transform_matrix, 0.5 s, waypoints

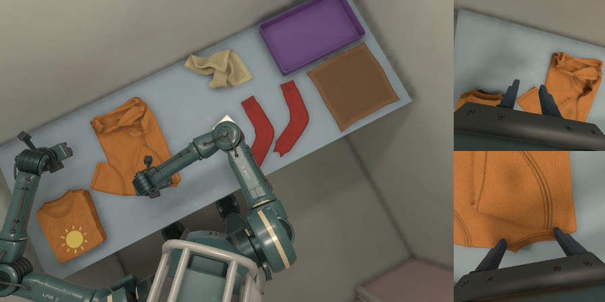R 354 58 816, 1 1 -100, -15 -99 -2, 96. L 569 265 979, 25 0 -97, 0 -100 0, 40. Base. Camera 207 -154 2061, 12 -6 -99, -45 -89 0
right matrix: 0.989 -0.147 0.013 0.354 -0.148 -0.989 0.014 0.058 0.011 -0.016 -1.000 0.816; gripper: 0.096
left matrix: 0.967 0.004 0.254 0.569 0.003 -1.000 0.004 0.265 0.254 -0.003 -0.967 0.979; gripper: 0.040
base: 0.000 0.000 0.000

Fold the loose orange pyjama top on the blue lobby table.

right matrix: 0.997 -0.075 0.009 0.302 -0.075 -0.997 0.016 0.032 0.008 -0.016 -1.000 0.814
